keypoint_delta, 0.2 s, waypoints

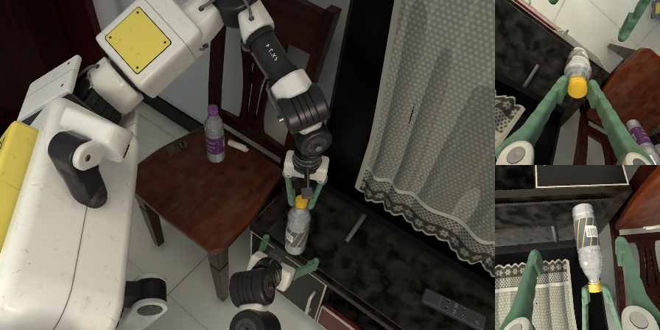R 110 995 556, 39 63 68, -87 1 49, 124. L 143 917 665, 2 100 2, -97 2 24, 31. Camera 1170, 0 76 65, 100 0 0

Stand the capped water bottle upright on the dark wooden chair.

R499498500500500500500500500 L500499500530499493470501507
